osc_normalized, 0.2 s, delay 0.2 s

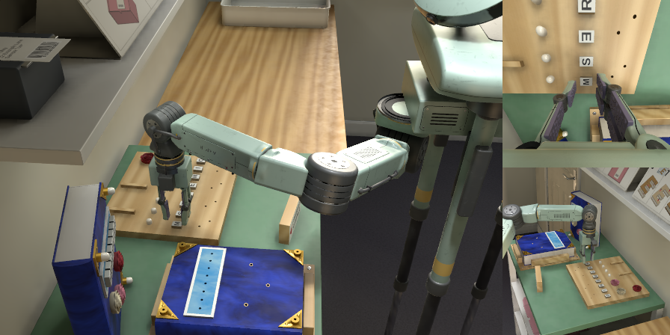R 743 158 63, 0 1 -100, -100 4 0, 34. Base. Camera 473 1080 867, 8 -81 -58, -100 -10 -1

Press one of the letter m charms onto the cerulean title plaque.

[0.001, -0.007, -0.070, 0.000, 0.000, 0.000, 0.43, 0.000, 0.000, 0.000]
